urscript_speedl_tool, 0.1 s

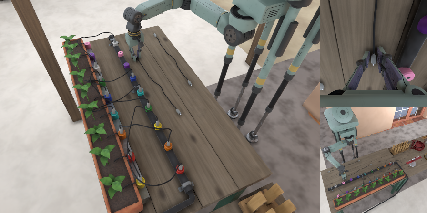R -134 822 1035, -2 100 4, -87 0 -50, 20. Base. Camera 841, 0 78 63, 100 0 0

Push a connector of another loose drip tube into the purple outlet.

speedl(in_tool([0.000, 0.000, 0.000, 0.00, 0.00, 0.00]), a=5)
rq_move(254)
set_base([0.000, 0.000, 0.00])
